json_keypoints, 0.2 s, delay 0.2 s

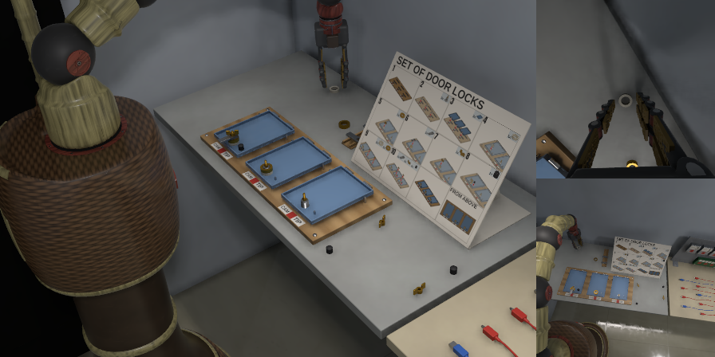R 749 334 859, 0 0 -100, 96 -29 0, 43. Base. Camera 86 -1443 1959, 19 77 -61, 95 -31 -10
{"arm": {"points": [748.6, 333.8, 978.9, 718.2, 343.1, 859.0, 778.9, 324.6, 858.9]}, "base": [0.0, 0.0, 0.000]}

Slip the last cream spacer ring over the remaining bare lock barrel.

{"arm": {"points": [748.9, 334.1, 963.5, 718.5, 343.4, 843.5, 779.2, 325.0, 843.5]}}
